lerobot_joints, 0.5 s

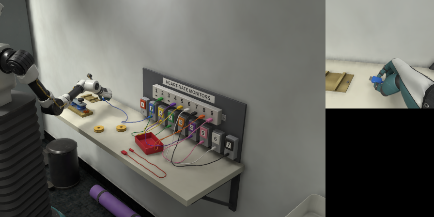R joints 24 3 77 -1 -50 50, 636 -247 924, 38 40 -83, 78 -63 5, 6, tips 15 32 124, 16 60 126, 7 45 63, -10 42 56, -22 42 51. Torso joints 444. Base. Camera -1257 -1430 1829, 85 34 -41, 37 -93 1
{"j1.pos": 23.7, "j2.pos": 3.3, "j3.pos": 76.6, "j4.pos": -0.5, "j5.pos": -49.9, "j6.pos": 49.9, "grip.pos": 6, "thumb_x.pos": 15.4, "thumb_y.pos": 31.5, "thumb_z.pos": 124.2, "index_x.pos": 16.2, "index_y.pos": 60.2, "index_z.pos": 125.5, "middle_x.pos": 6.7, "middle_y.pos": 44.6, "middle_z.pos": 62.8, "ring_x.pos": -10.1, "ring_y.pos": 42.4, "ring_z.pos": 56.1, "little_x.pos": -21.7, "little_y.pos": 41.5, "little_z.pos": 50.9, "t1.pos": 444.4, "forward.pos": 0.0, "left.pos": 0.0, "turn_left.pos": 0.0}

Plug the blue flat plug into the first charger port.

{"j1.pos": 18.5, "j2.pos": 12.3, "j3.pos": 97.5, "j4.pos": -2.1, "j5.pos": -67.5, "j6.pos": 62.3, "grip.pos": 0, "thumb_x.pos": 20.1, "thumb_y.pos": 63.4, "thumb_z.pos": 110.7, "index_x.pos": 21.7, "index_y.pos": 28.4, "index_z.pos": 109.0, "middle_x.pos": 6.7, "middle_y.pos": 44.6, "middle_z.pos": 62.7, "ring_x.pos": -10.1, "ring_y.pos": 43.4, "ring_z.pos": 56.1, "little_x.pos": -21.3, "little_y.pos": 41.0, "little_z.pos": 51.6, "t1.pos": 444.5, "forward.pos": 0.1, "left.pos": 0.2, "turn_left.pos": 0.0}
